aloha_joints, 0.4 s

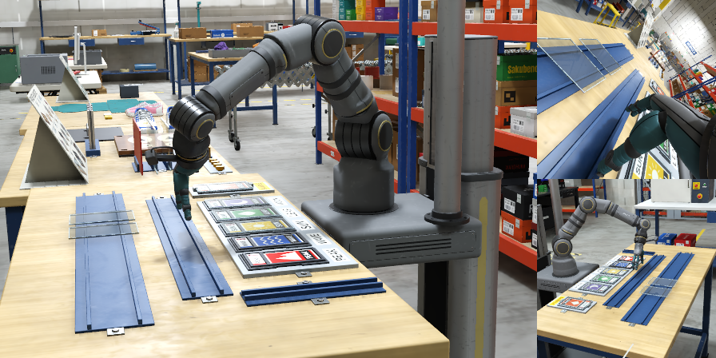R joints -41 31 -16 90 -24 79 124, 461 105 53, -3 0 -100, -1 -100 0, 81, tips 13 -11 103, 18 88 105, 3 89 105. Torso joints 498. Base. Camera 648 1628 423, -22 -95 -20, -97 23 -2
[-0.710, 0.550, -0.287, 1.569, -0.421, 1.384, 2.163, 1.00, 0.013, -0.011, 0.103, 0.018, 0.088, 0.105, 0.003, 0.089, 0.105, 0.498, 0.000, 0.000, 0.000]

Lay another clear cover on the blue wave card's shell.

[-0.505, 0.682, -0.343, 1.386, -0.431, 1.292, 1.957, 1.00, 0.013, -0.011, 0.103, 0.018, 0.088, 0.104, 0.003, 0.090, 0.105, 0.498, 0.000, 0.000, 0.000]
